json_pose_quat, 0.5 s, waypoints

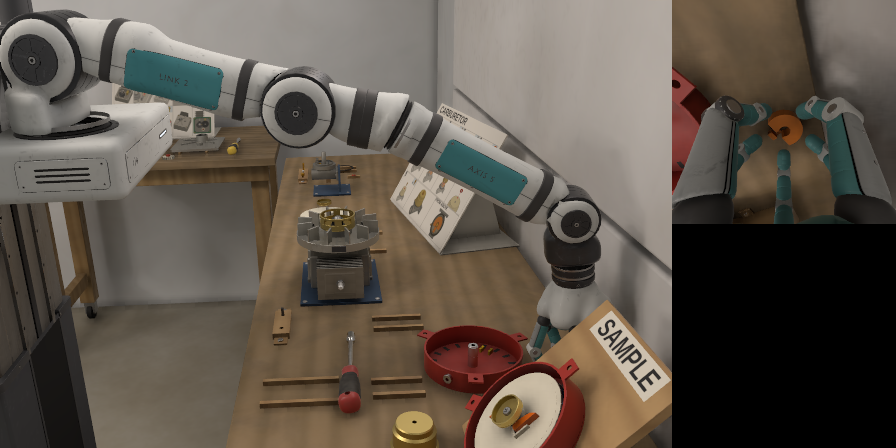R 805 -89 866, 11 1 -99, 30 -95 3, 57, tips 0 -37 147, 35 -11 146, 22 30 147, -21 29 146, -35 -12 146. Base. Camera 440 -1007 1446, 1 94 -34, 100 -2 -4
{"arm": {"position": [0.805, -0.089, 0.866], "rotation": [0.006, 0.987, 0.152, 0.056], "gripper": 0.057, "thumb": [0.000, -0.037, 0.147], "index": [0.035, -0.011, 0.146], "middle": [0.022, 0.030, 0.147], "ring": [-0.021, 0.029, 0.146], "little": [-0.035, -0.012, 0.146]}, "base": [0.000, 0.000, 0.000]}

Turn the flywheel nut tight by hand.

{"arm": {"position": [0.806, -0.088, 0.860], "rotation": [0.006, 0.987, 0.152, 0.058], "gripper": 0.050, "thumb": [0.000, -0.032, 0.147], "index": [0.031, -0.010, 0.146], "middle": [0.019, 0.025, 0.147], "ring": [-0.018, 0.026, 0.146], "little": [-0.031, -0.010, 0.146]}}
